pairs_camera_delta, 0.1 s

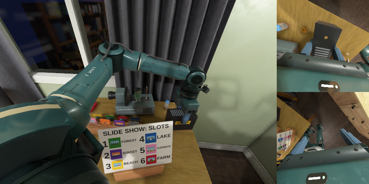R 412 84 36, 0 83 56, 75 37 -54, 110. L 201 112 500, 0 82 57, 6 57 -82, 58. Base. Head 41 34. Camera 504, 0 -83 -56

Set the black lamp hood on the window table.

R: position x=+0 y=+0 z=+0 | L: position x=+0 y=+24 z=+18 rotation rx=+0.0 ry=+0.1 rz=-0.1 grip=-4 | base forward=+0 left=+0 turn_left=+0.0
